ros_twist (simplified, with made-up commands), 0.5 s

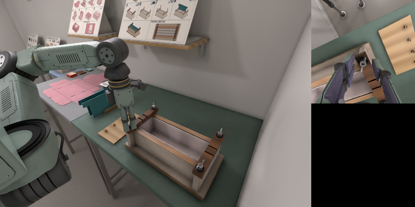R 498 1 140, 0 0 -100, 42 91 0, 39. Base. Camera 252 -349 478, 64 55 -54, 62 -78 -5

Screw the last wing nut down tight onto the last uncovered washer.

twist: {linear: {x: 0.000, y: 0.000, z: 0.000}, angular: {x: 0.00, y: 0.00, z: 2.25}}
gripper: {position: 0.039}
cmd_vel: {linear: {x: 0.000, y: 0.000}, angular: {z: 0.000}}
